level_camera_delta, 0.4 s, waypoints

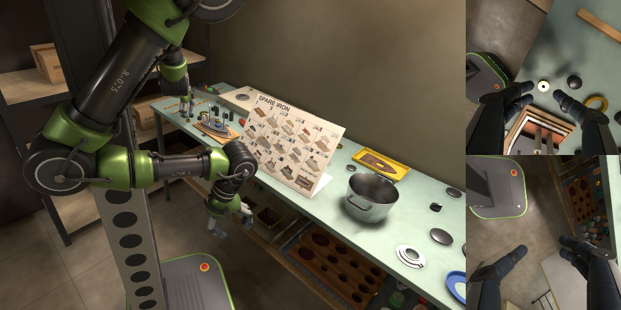R 31 623 513, 29 95 11, 89 -31 33, 49, tips 0 -34 146, 12 32 147, -12 32 147. L -213 729 1373, 0 100 0, 38 0 93, 29, tips 0 24 146, 12 -23 147, -12 -23 147. Base. Camera 775, 3 59 81, 100 -4 0

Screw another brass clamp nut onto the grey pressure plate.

R500500500500500500501t500500500i500500500m500500500 L501529500500500500485t500491500i500509500m500507500 B500500500
